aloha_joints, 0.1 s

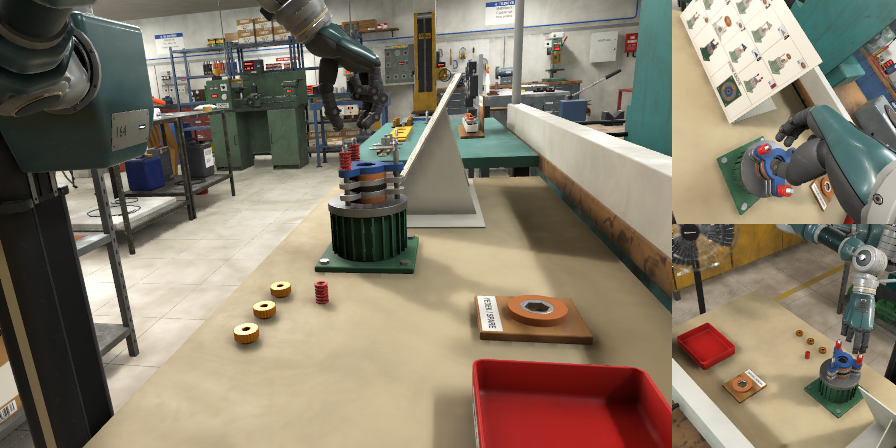R joints 113 44 -97 124 77 -68 60, 468 -24 208, -1 0 -100, 91 42 -1, 26, tips 15 26 124, 24 67 126, 6 67 125, -10 40 66, -22 39 59. Torso joints 610. Base. Camera 484 -772 264, -6 96 -28, 100 5 -7
[1.975, 0.775, -1.702, 2.170, 1.353, -1.183, 1.050, 0.27, 0.015, 0.026, 0.124, 0.024, 0.067, 0.126, 0.006, 0.067, 0.125, -0.010, 0.040, 0.066, -0.022, 0.039, 0.059, 0.610, 0.000, 0.000, 0.000]

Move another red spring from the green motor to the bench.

[1.969, 0.743, -1.700, 2.155, 1.341, -1.181, 1.071, 0.27, 0.015, 0.026, 0.124, 0.024, 0.068, 0.126, 0.006, 0.067, 0.125, -0.010, 0.040, 0.065, -0.021, 0.040, 0.059, 0.610, 0.000, 0.000, 0.000]
